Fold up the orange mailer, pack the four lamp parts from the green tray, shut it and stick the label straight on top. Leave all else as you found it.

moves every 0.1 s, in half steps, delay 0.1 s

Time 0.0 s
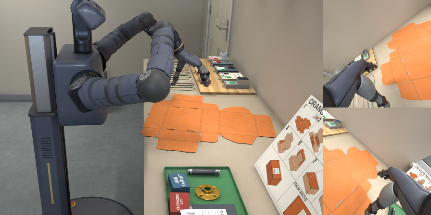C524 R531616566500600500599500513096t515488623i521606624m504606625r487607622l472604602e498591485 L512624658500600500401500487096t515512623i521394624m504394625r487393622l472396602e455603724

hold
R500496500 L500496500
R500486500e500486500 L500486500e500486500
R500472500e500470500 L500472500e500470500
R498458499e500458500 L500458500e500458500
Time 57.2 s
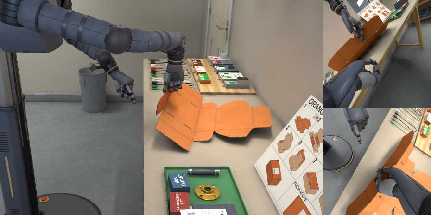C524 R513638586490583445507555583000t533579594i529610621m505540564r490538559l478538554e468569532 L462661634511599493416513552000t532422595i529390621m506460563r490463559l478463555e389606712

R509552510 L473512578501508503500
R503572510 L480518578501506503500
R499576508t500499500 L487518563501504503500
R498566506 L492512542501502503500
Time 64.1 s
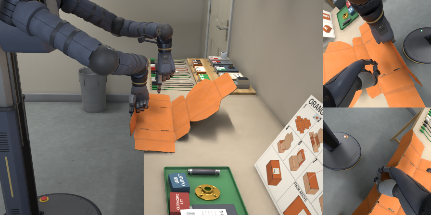C524 R479660581501584446497554584000t532578594i529610621m505540564r490538559l478538554e459582515 L503637631491588546484453587000t532422595i529390621m506460563r490463559l478463555e452589686

R494502500t500500501 L503522484504504501500
R487504500 L507542467508506501500
R490504499 L510552459510508501500
R494502498 L510552459510508501500
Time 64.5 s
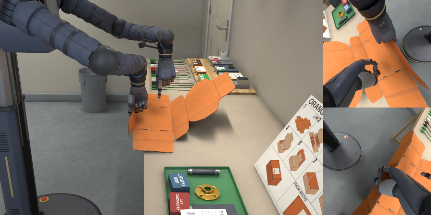C524 R477660581501584446497554584000t533578595i529610621m505540563r490538559l478538554e459582515 L505644626492586551488449585000t532422595i529390621m506460563r490463559l478463555e454590679

R496500501 L506552470508506501500
Rt500500499m501500501 L501548484
L500544494
L499540497
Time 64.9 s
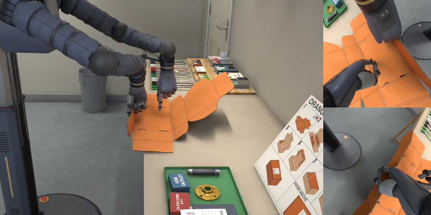C524 R477660581501584446497554584000t533578595i529610621m506540564r490538559l478538554e459582515 L506654621493584554490445583000t532422595i529390621m506460563r490463559l478463555e455593672

L500532500
Rm499500500 L500524500
L499518502
R500498500 L499516504
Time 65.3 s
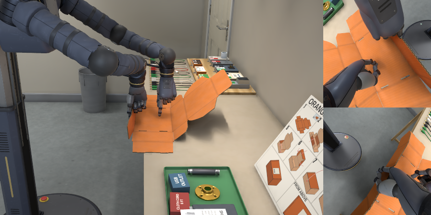C524 R476660581501584446497554584000t532578594i529610621m505540564r490538559l478538554e459582515 L506660621493584553490446584000t532422595i529392622m506460563r490463559l478463555e454595670

R502488501 L498516506
R502476501 Li500497499
R504470499e507478492
R503468499 Li500496499
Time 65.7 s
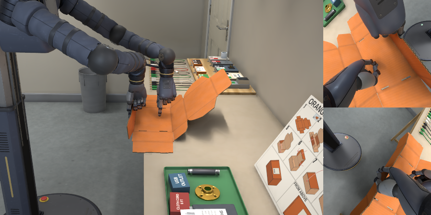C524 R476657582501585447497553584000t532578594i529610621m505540564r490538559l478538554e459581514 L506660621494585552490448585000t532422595i529393622m506460563r490463559l478463555e454595670

R501468498500500500500 Li500495499
R494470498 Li500494498
R483476494 Li500493498
R472482490
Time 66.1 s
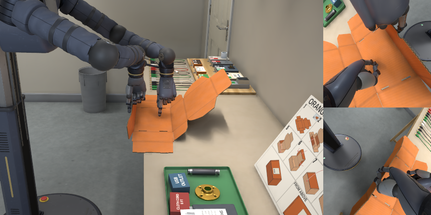C524 R474649581502585447497553585000t532578594i529610621m505540564r490538559l478538554e460577511 L506660621494585551490448585000t532422595i529393623m506460563r490463559l478463555e454595670

R466492482502508501500 Li500493497
R467500474507516498500 Li499494497
R469506468511524498500 Li499493497
R474510464514530496500 Li500492497
